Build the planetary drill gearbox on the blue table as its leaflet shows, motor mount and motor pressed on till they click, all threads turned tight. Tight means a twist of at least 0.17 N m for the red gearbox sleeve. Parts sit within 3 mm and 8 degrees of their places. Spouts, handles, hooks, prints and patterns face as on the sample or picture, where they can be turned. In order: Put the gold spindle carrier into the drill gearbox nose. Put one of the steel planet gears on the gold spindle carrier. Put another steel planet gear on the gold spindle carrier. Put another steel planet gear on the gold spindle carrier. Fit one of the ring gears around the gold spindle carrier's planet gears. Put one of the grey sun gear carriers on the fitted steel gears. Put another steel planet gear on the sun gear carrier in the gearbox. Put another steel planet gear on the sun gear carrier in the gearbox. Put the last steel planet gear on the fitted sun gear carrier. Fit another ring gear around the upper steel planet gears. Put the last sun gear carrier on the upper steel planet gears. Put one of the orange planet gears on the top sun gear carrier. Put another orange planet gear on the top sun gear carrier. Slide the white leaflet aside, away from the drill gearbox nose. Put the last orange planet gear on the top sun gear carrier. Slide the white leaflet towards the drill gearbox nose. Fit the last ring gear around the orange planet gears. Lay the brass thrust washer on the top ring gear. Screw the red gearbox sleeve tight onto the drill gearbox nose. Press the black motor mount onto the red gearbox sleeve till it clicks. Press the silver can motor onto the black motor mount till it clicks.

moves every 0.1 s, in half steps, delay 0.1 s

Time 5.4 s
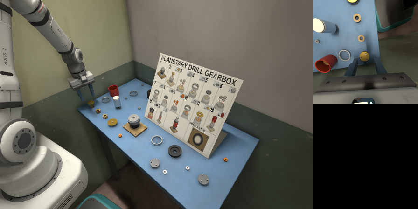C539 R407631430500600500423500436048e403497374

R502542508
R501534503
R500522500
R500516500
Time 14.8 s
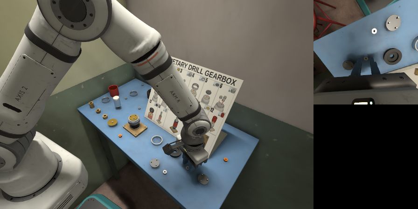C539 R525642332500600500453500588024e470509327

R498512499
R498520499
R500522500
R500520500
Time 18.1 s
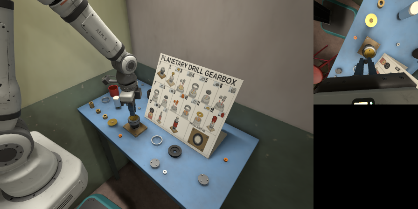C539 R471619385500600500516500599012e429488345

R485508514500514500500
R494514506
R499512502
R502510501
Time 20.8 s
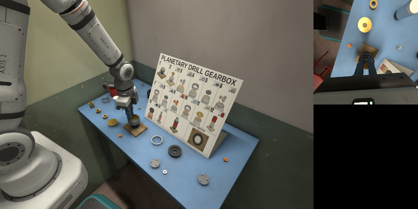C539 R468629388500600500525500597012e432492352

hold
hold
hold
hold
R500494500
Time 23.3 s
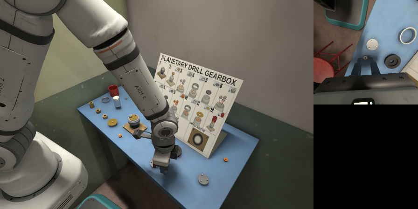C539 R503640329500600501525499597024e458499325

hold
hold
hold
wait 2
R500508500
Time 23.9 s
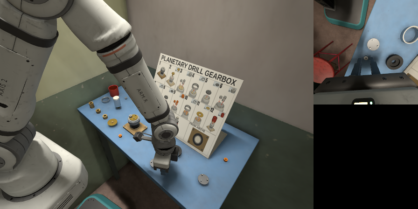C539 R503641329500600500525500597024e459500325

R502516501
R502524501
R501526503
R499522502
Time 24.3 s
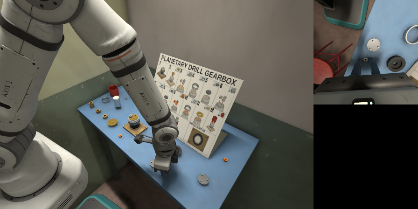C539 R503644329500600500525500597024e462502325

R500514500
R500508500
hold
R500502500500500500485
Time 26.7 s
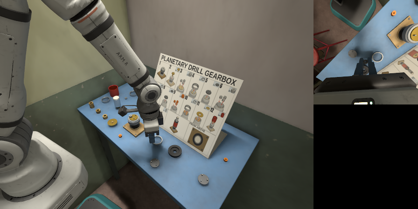C539 R491627355500600500483500599013e443492335

R450474598502460501500
R451476597502462501500
R455476594500462500500
R460476586500460500500
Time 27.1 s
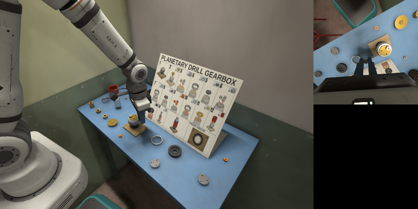C539 R481622376500600500456500590013e435489342

R467480571502460501500
R477492549502466501500
R487506530501474503500
R493514515499482502500
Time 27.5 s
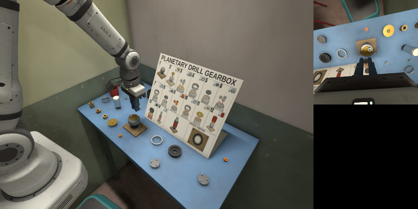C539 R474619389500600500434500575013e430489347

R499512506500492500500
R500510500
R499510497
R501508498
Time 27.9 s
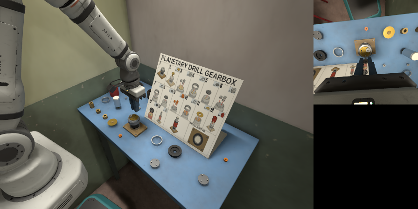C539 R474621391500600500430500571013e431490350

hold
R500500500
hold
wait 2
R498506496
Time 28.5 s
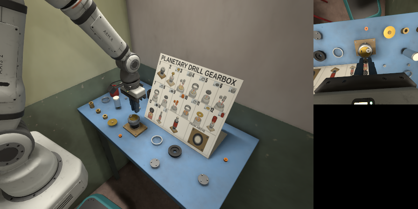C539 R474622391500600500430500571013e432491350

R494514494
R496516495
R498516499
R500514500
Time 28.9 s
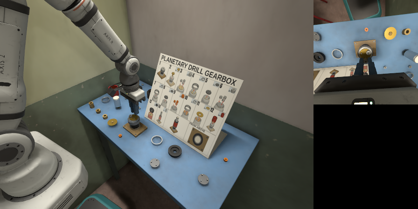C539 R473625390500600500430500571013e433491351

R500514500
R500510500
R500508500
R500508500
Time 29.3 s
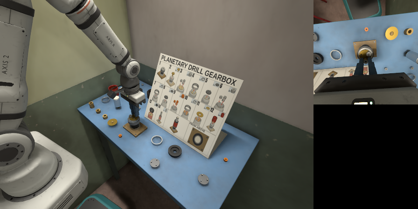C539 R473628390500600500430500571013e434493353

R500506500
hold
hold
R500500500500500500511
hold
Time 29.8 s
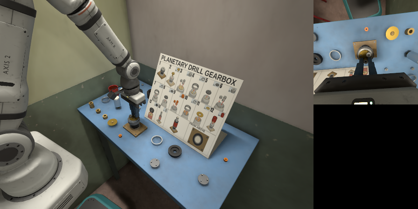C539 R473629390500600500430500571013e435493353

hold
hold
R499498497
R499488497
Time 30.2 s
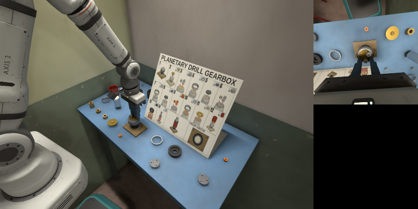C539 R473629390500600500430500571024e435493353

R499478502
R495472513
R491476527
R482494550
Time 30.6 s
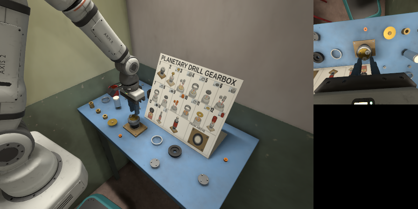C539 R473625391500600500430500571024e433492352

R474514571
R467524585
R465524593
R464524595
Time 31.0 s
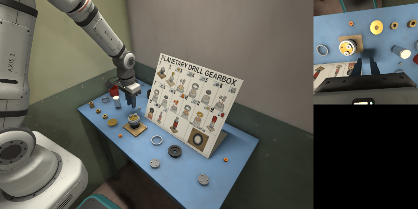C539 R467627407500600499430501571024e432495359

R465526598
R465526598
R464524595
R465524593
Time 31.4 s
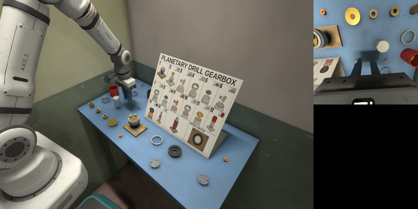C539 R460632427500600499430501571024e430502373

R466524587
R474526571
R481526551
R490524529
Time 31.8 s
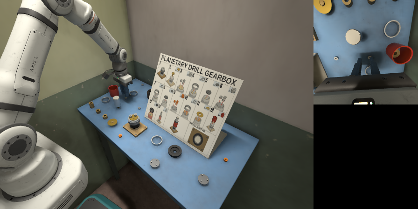C539 R454638444500600499430501571024e428511385

R496520511
hold
R500502500
hold
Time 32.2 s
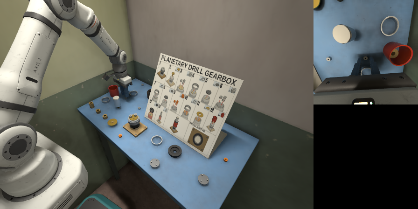C539 R453641447500600500430500571024e428514389

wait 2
R501506498
R501516498
R501524498
R500528500
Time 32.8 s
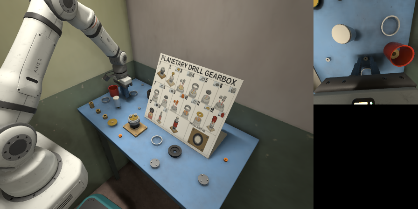C539 R453643447500600500430500571024e428515389

R500524500
R500516500
hold
R500504500500500500486
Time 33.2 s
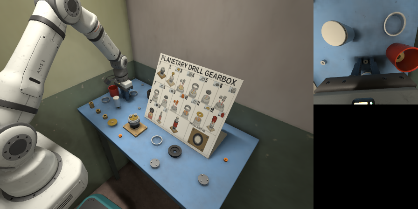C539 R453648447500600500430500571024e429518391

hold
hold
hold
R501504498500500500496
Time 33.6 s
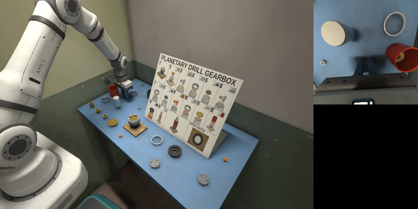C539 R453648447500600500430500571012e429518391

hold
R501500498
R501490498
R500476496501498498500
R506462478501484498500
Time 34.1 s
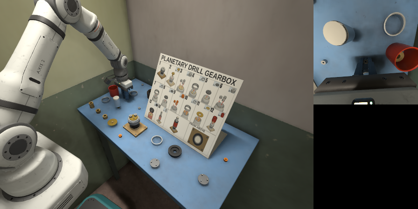C539 R453646447500600500430500571012e429518391

R512456456500470500500
R522458432499464502500
R527460416500462500500
R529462408498462499500
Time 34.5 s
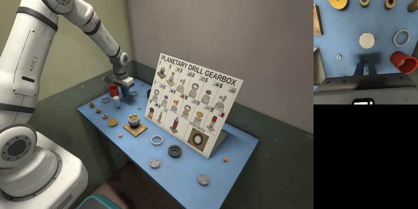C539 R456638436500600500416500555012e429509383

R529462405498462499500
R529464405498462499500
R529464405498462499500
R529464405497462501500
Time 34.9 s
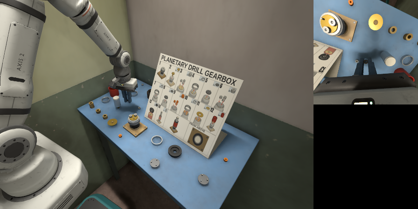C539 R461631419500600501405500532012e430499369

R529464408497462501500
R528464410500462500500
R526466413500462500500
R522470425498462499500
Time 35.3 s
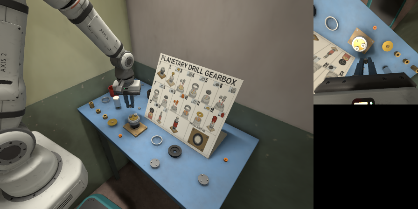C539 R468622397500600501400500502012e430492354

R519478441498462499500
R513494463498470499500
R508506479498478499500
R504512493
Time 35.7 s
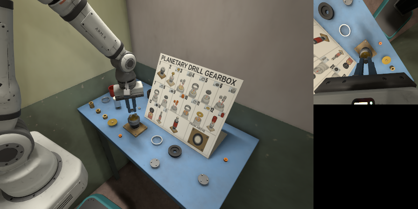C539 R471619385500600500403500478012e428488346

R501512498500496500500
R500510500
R500508500
R500506500
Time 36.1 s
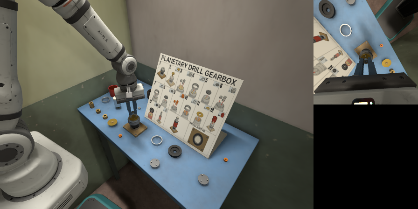C539 R472621385500600500403500474012e429489346

hold
hold
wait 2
R499506497
R501514494
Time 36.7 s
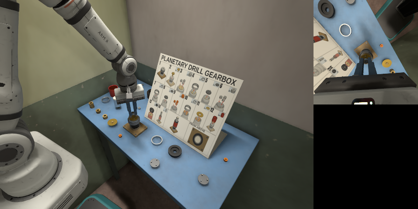C539 R472622385500600500403500474012e430489347

R503518495
R501516498
R500514500
R500512500
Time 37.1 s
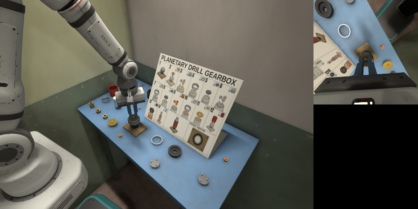C539 R472625384500600500403500474012e432490348

R500512500
R500510500
R500508500
R500506500
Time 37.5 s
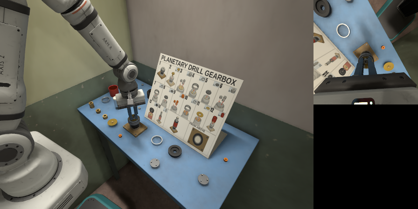C539 R472628384500600500403500474012e434491350

hold
hold
hold
R500500500500500500512
hold
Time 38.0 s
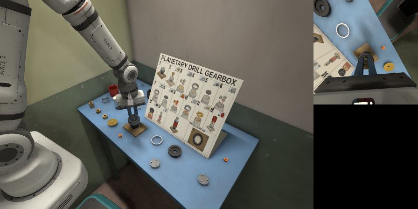C539 R472629384500600500403500474012e434492350

hold
hold
R500492500
R500482500
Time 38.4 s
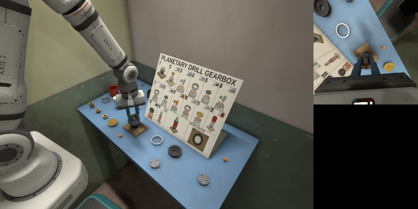C539 R472629384500600500403500474024e434492350

R499474506
R498472520
R495484544500500500535
R491502569
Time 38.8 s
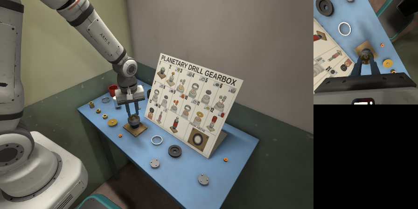C539 R472624387500600500403500474024e431490349

R489514589
R488518598
R486520601
R485520603
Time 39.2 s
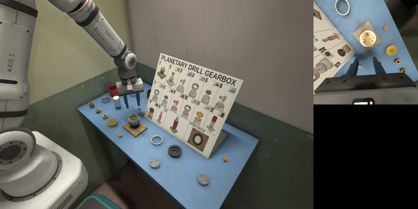C539 R469626406500600500403500474047e432494359

R486520606
R487520604
R487520604
R487520604
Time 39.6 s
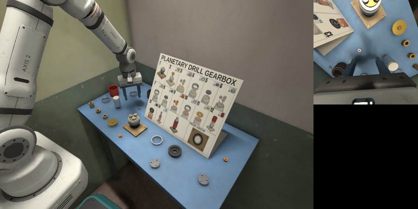C539 R467631428500600499403500474059e433503373

R486520601
R487518599
R490520587
R491522569
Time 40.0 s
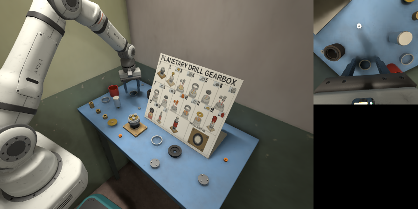C539 R464635450500600499403500474059e432513386

R494524545
R497522521
R500516504
R500506500
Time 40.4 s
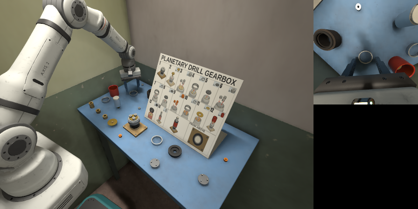C539 R463640458500600499403500474059e432521393

hold
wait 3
R501506498
R501514498
R501522498
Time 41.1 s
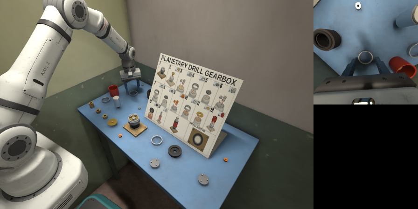C539 R463641458500600500403500474059e433522393

R501524498
R501520498
R501514498
R500506500
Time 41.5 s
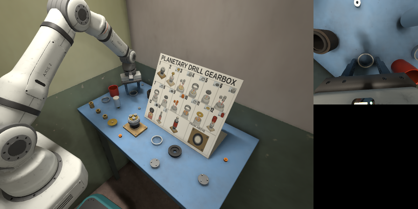C539 R463646457500600500403500474059e434524395

R500502500
R500500500500500500486
hold
hold
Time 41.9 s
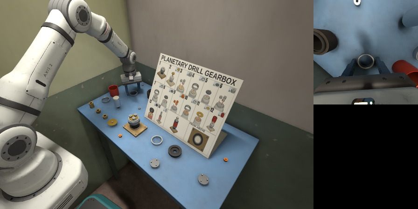C539 R463647457500600500403500474059e434525395

hold
R500498500
R500488500
R499476497500500500496
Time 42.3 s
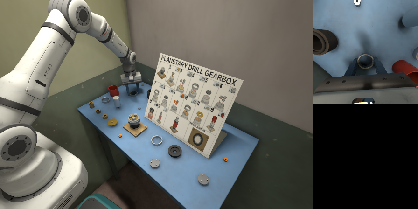C539 R463647457500600500403500474048e434525395

R501464482500502500500
R504458465500506500500
R508462440500508500500
R510468417500510500500
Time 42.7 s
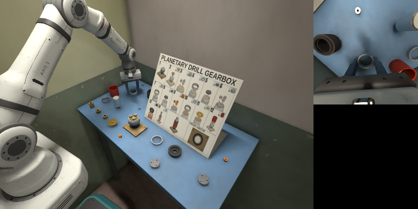C539 R464640454500600500403500476048e433519391

R511470404500512500500
R510468401499512502500
R510468401499510502500
R513470401498510499500
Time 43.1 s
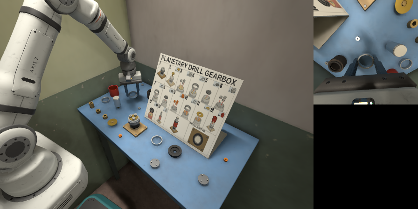C539 R466633435500600501401500484048e433507379

R513470401498510499500
R510470401500512500500
R512470402500512500500
R512470402497510501500
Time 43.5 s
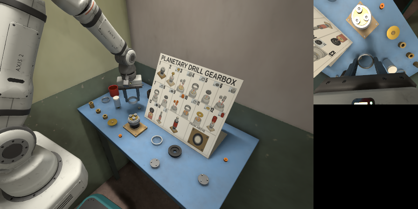C539 R468627414500600501400500492048e432497365

R512470407497510501500
R510474417498512499500
R508480432500512500500
R506488450500510500500
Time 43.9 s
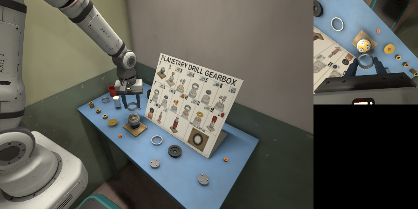C539 R470621394500600500400500500048e429490351

R506500471498508499500
R501510487498506499500
R500512496
R501512498
